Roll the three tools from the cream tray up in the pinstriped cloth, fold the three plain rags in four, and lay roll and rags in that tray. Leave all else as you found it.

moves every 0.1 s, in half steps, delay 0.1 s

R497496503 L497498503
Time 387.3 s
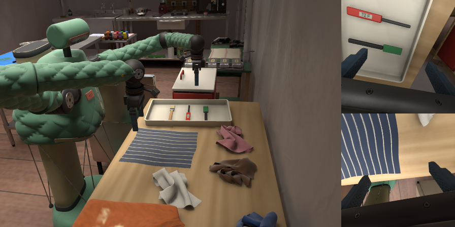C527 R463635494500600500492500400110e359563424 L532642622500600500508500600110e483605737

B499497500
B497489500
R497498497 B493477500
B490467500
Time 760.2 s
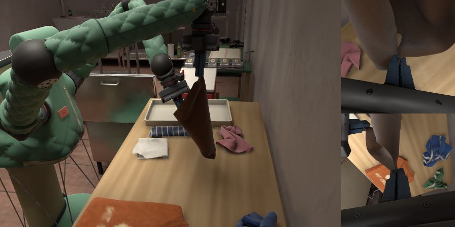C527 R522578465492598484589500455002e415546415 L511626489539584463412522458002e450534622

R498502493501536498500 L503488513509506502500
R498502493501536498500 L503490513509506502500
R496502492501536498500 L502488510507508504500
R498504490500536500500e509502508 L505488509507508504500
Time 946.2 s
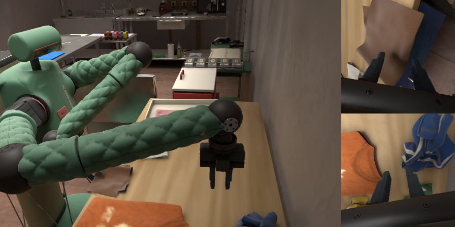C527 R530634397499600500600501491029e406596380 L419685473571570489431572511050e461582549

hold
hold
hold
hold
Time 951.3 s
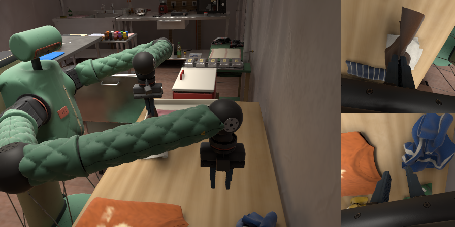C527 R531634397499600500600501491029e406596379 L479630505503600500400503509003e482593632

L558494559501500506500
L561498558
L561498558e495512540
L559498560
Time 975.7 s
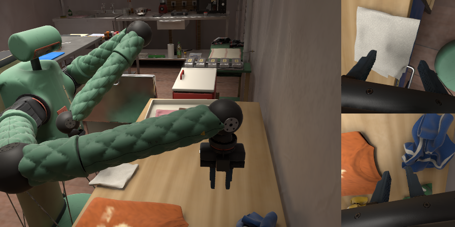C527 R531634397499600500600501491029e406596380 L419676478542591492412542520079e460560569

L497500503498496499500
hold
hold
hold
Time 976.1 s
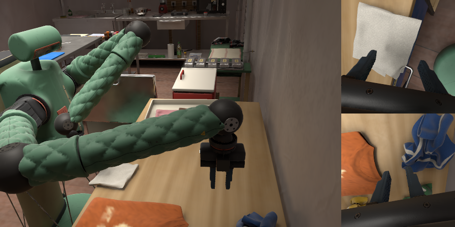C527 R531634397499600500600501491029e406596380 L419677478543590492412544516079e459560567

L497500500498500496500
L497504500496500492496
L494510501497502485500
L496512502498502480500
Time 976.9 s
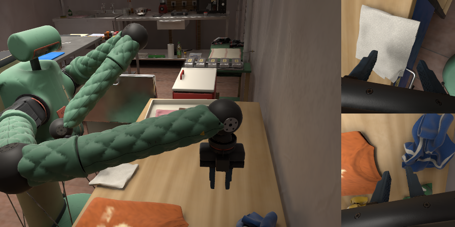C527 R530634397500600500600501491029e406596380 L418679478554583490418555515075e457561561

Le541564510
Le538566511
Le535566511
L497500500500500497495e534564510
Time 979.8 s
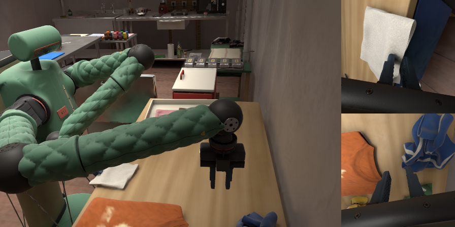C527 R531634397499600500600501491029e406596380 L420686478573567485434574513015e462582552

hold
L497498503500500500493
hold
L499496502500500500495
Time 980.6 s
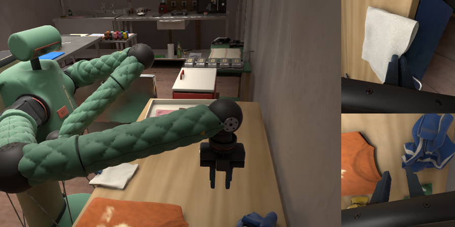C527 R531634397499600500600501491029e406596380 L420685478573566485435575513003e462582552

L499486502
L502472501502500507500
L506456502502500510500
L518446500503500515500
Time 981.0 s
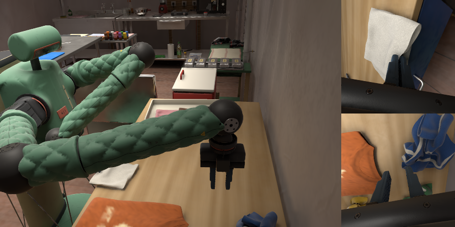C527 R531634397499600500600501491029e406596380 L421680477570570486432572514002e464579557

L531442497503500521500
L541444495505500522500
L541446495505500522500
L542448493504500524500
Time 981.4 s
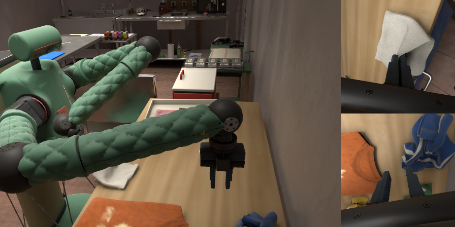C527 R531634397499600500600501491029e406596380 L429668476558580489421560516002e470577573

L542448493504502524500
L544450495505502525500
L542452496506502524500
L545454496505502522500
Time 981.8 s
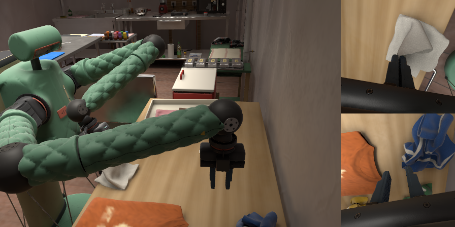C527 R531634397499600500600501491029e406596380 L439658475542590492412543519002e475579586

L546454494504502524500
L545452496505502525500
L544452497505502522500
L544452497505504519500
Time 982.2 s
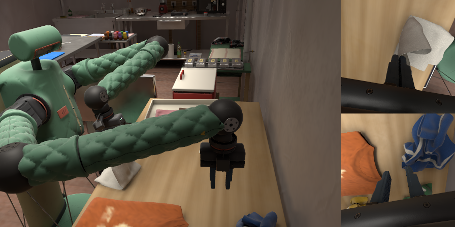C527 R531634397499600500600501491029e406596380 L449648473525597495406526522002e478583594

L544450500504506517500
L544448503504508514500
L544446503503508513500
L545448506503510513500
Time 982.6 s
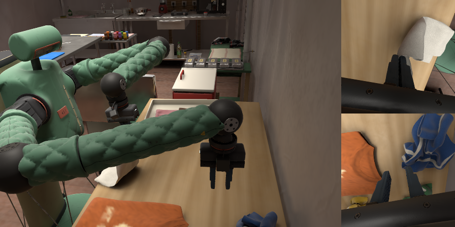C527 R531634397499600500600501491029e406596380 L459637473514599497405514527002e479584598

L546446510504510511500
L545446514504510511500
L543446515504510511500
L544446516504510511500
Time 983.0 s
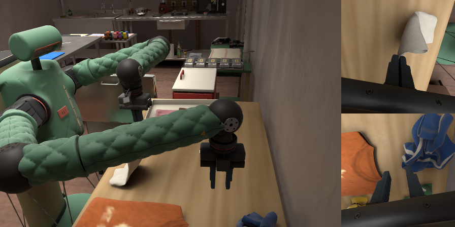C527 R531634397499600500600501491029e406596380 L470626475505600499407505535002e479584601

L543448517502510510500
L542450522502514507500
L542452525500518503500
L543452530500520500500
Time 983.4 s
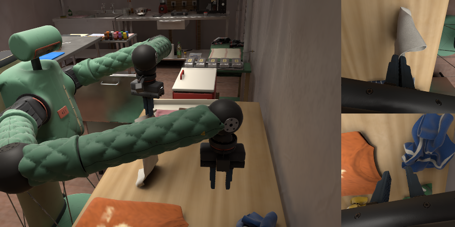C527 R531634397499600500600501491029e406596380 L479616479499600500411499545002e479583604

L541454535501520498500e497490513
L539454538500520500500e489466519
L541454542500518500500e487462525
L535458542500518500500e493482520
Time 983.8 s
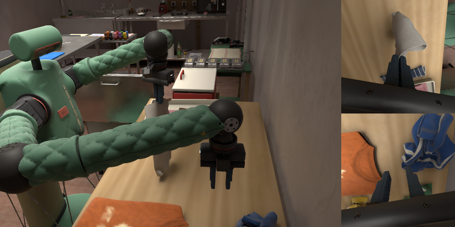C527 R531634397499600500600501491029e406596379 L489607487499600500418499557002e477575611

L530466538500516500500
L521476528500510500500
L512486517500506500500
L504492508
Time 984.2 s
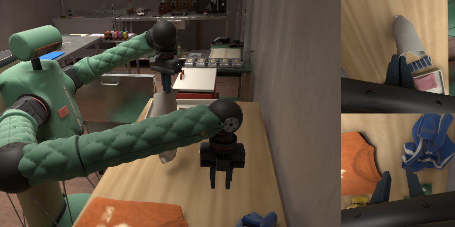C527 R531634397499600500600501491029e406596379 L494602493499600500423499564002e477575615

hold
hold
hold
hold
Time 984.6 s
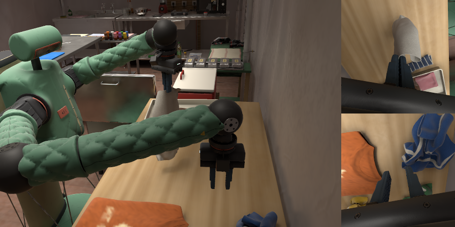C527 R531634397499600500600501491029e406596379 L494601493499600500423499564002e476574615

hold
hold
L497496503
hold
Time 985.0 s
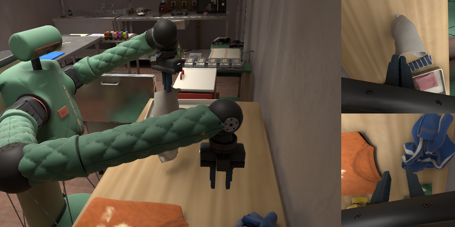C527 R531634397499600500600501491029e406596379 L494602493499600500423499564002e476574615

hold
hold
hold
hold
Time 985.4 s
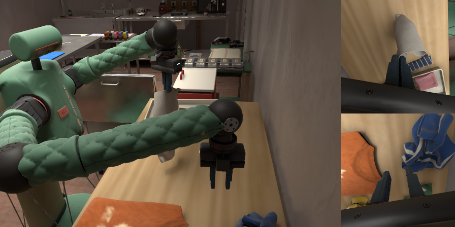C527 R531634397499600500600501491029e406596379 L494601493499600500423499564002e476574615

hold
hold
hold
hold
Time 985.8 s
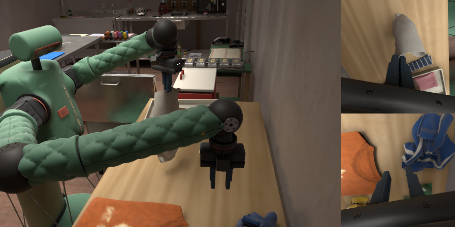C527 R531634397499600500600501491029e406596379 L494601493499600500423499564002e476574615

hold
hold
hold
hold
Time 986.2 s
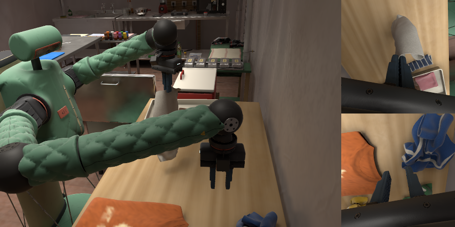C527 R531634397499600500600501491029e406596379 L494601493499600500423499564002e476574615

hold
hold
hold
hold
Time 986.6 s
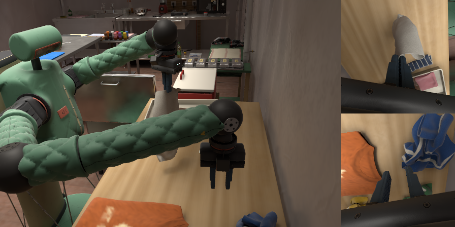C527 R531634397499600500600501491029e406596379 L494601493499600500423499564002e476574615

hold
hold
hold
hold
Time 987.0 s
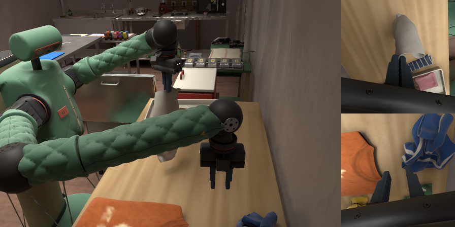C527 R531634397499600500600501491029e406596379 L494601493499600500423499564002e476574615

hold
hold
hold
Le499498489
Le488472493
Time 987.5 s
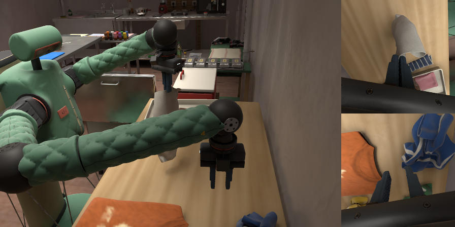C527 R531634397499600500600501491029e406596379 L494602493499600500423499564002e476574615

Le478452495
Le474446494
Le472446490
Le472450487
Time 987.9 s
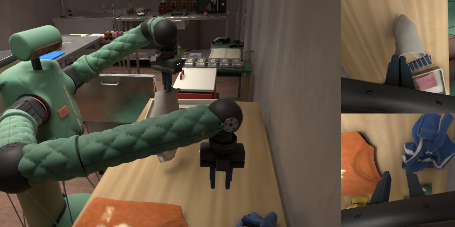C527 R530634397499600500600501491029e406596379 L494601493499600500423499564002e471564617

Le469450484
Le467450480
Le468452479
Le468454476
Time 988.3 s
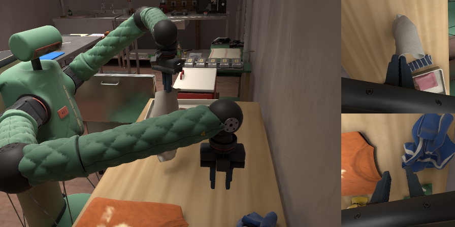C527 R531634397499600500600501491029e406596380 L494602493499600500423499564002e461547616

Le469460474
hold
hold
hold
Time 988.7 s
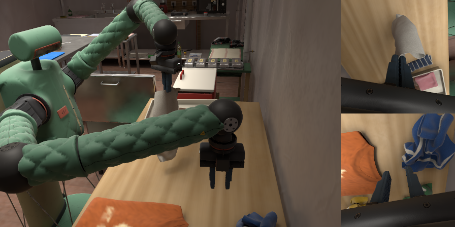C527 R530634397499600500600501491029e406596380 L494601493499600500423499564002e456541615

hold
hold
hold
hold
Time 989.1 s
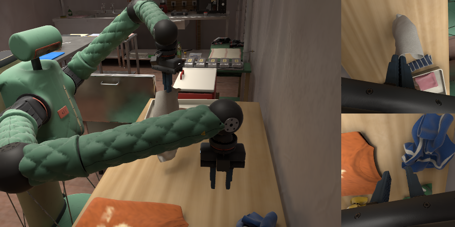C527 R531634397499600500600501491029e406596380 L494601493499600500423499564002e456541615

hold
hold
hold
hold
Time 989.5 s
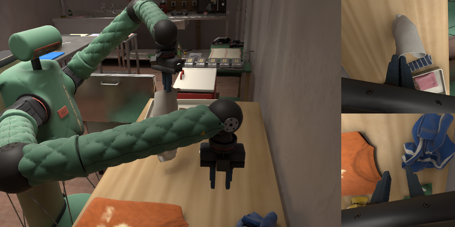C527 R531634397499600500600501491029e406596380 L494601493499600500423499564002e456541615

hold
hold
hold
hold
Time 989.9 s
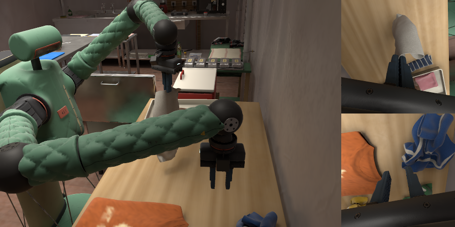C527 R531634397499600500600501491029e406596380 L494601493499600500423499564002e456541615

hold
hold
hold
L501496506500502500500
L504496511500504500500
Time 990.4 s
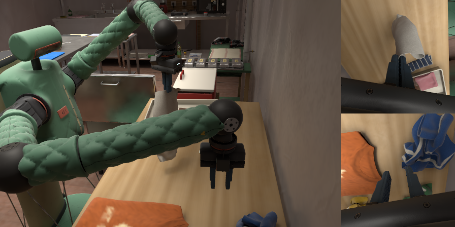C527 R531634397499600500600501491029e406596380 L494601493499600500424499565002e456541615

L507494519498506499500
L512494526498506499500e509510502
L520492535500508500500
L524490543500512500500
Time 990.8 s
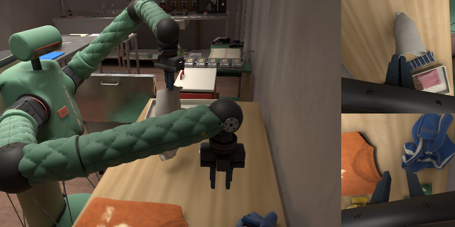C527 R531634397499600500600501491029e406596380 L498601498500600500427500568002e456541619

L530488551500516500500
L534488559501516498500
L539488566501518498500e514522530
L539488569500520500500e514524533
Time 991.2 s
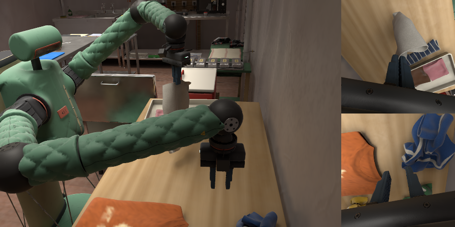C527 R531634397499600500600501491029e406596380 L506599510500600500436500577002e458544629

L537488568500520500500e514526533
L538488570500518500500e513526534
L539490572501518498500
L538492573501520498500
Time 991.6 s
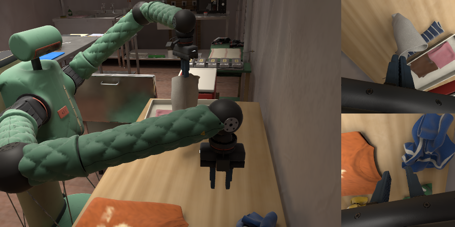C527 R531634397499600500600501491029e406596379 L513597523500600500446500584002e458547637

L536494572500520500500
L536494572500520500500e510526532
L534494572500518500500e507522529
L532494574500516500500e508526530
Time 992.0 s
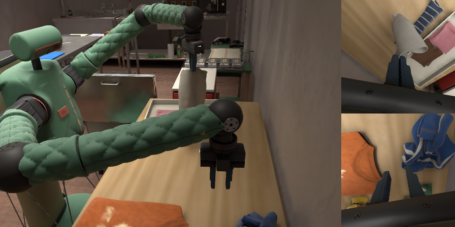C527 R531634397499600500600501491029e406596379 L522596538500600500459500591002e459551648

L532496574501516498500e508528530
L534498575501516498500e508528528
L535498576500514500500e507528526
L534498575500514500500e507526526
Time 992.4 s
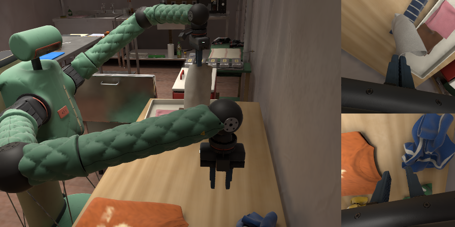C527 R531634397499600500600501491029e406596379 L531596556500600500471500596002e458556660

L533496577500514500500e505524525
L533496577500514500500e506526524
L531496575500514500500e506526521
L531496578501514498500e506524521
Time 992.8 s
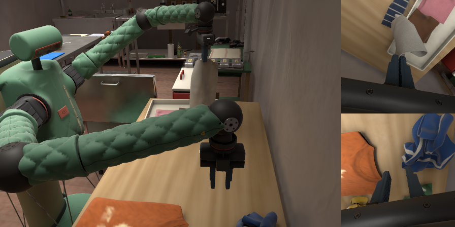C527 R531634397499600500600501491029e406596379 L538596572500600500481500598002e457560668

L530498577501514498500e505524519
L528498578500514500500e505524519
L527498577500516500500e504524517
L527496577500514500500e506524515
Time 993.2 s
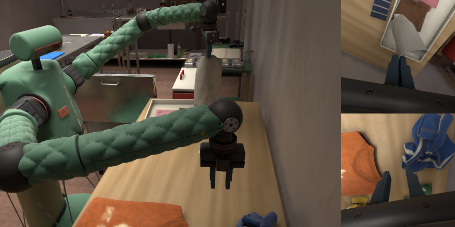C527 R531634397499600500600501491029e406596379 L545596588500600500492500600002e455564676

L524496577501514498500e503522515
L520498576501514498500e503520515
L520500576500512500500e503520515
L518506575500510500500e504522514
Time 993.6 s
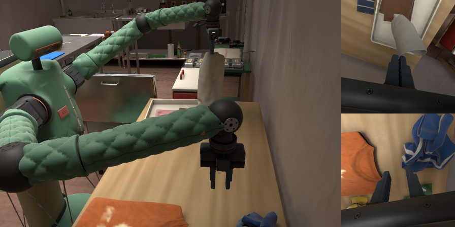C527 R531634397499600500600501491029e406596379 L551596604500600500502500600002e453567683

L515514572500508500500e503524515
L515522567500506500500
L511522559500504500500
L509522549501504498500
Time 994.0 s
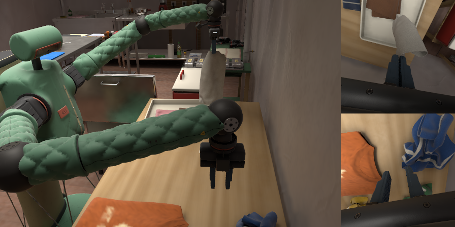C527 R531634397499600500600501491029e406596379 L554600617500600500506500600002e451570688

L505518541501504498500
L503514531500504500500
L501508521
L501504514
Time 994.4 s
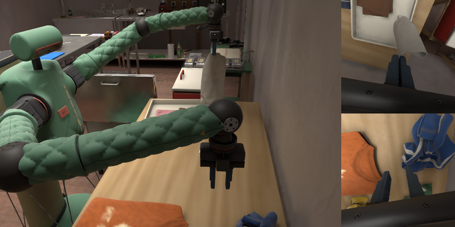C527 R531634397499600500600501491029e405596379 L556604624501600500509500600002e450574692

L499500507
hold
hold
hold
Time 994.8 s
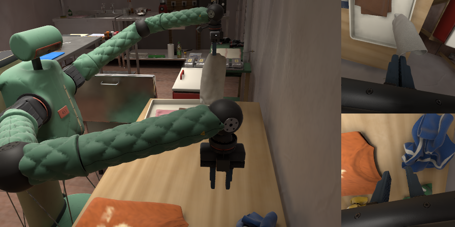C527 R531634397499600500600501491029e406597379 L556605625501600500509500600002e450574693

hold
hold
L497498503
hold
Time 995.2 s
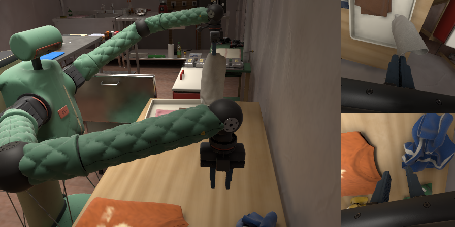C527 R531634397499600500600501491029e406596379 L556605625501600500509500600002e450574693

hold
hold
hold
hold
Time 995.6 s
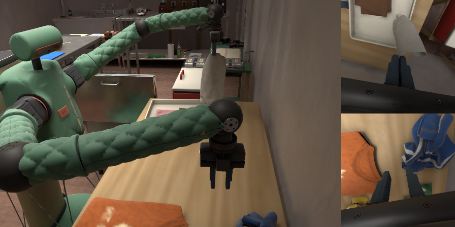C527 R531634397499600500600501491029e406596379 L556605625501600500509500600002e450575693

hold
hold
hold
hold
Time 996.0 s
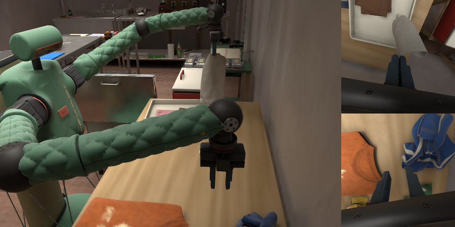C527 R531634397499600500600501491029e406596379 L556605625501600500509500600002e450575693

hold
hold
hold
hold
hold
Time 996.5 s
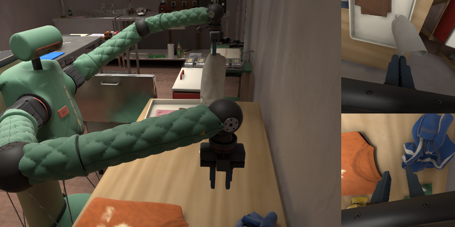C527 R531634397499600500600501491029e406596379 L556605625501600500509500600002e450575693

hold
hold
hold
L499502507
L503508513
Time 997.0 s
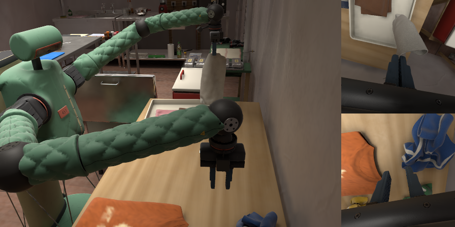C527 R531634397499600500600501491029e406596379 L556605626501600500509500600002e450575693

L505518519
L507528519e515514492
L505536509503500500500e516510487
L499536494506500499500
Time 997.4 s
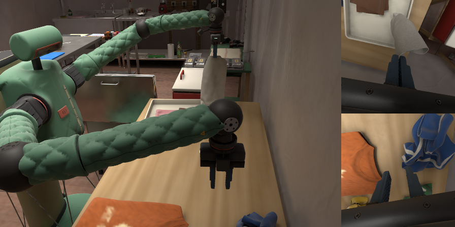C527 R531634397499600500600501491029e406596379 L558611628500600501509499600002e450576694

L495536478507502501500
L494536466508502499500
L494532461507500498500
L494528461506500499500
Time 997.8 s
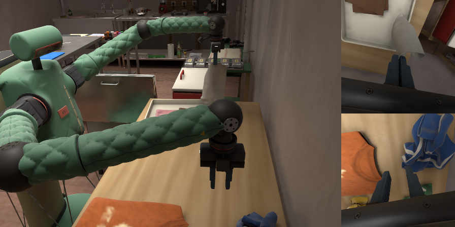C527 R531634397499600500600501491029e406596379 L557619622501600506509494599002e452578691

L494526461506500499500
L493524458506500499500
L495524456506500499500
L495522459506500499500e529502459
